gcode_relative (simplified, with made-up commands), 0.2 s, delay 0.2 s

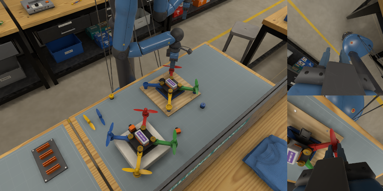R 263 -81 883, 0 0 -100, -24 97 0, 17. L 191 480 910, 0 0 -100, 18 -98 0, 33. Base. Camera 437 -993 1720, -23 58 -78, 93 38 0

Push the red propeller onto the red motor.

T1 G91 G1 X0.0 Y0.2 Z-5.5 A0.0 B0.0 C0.0 S0.4
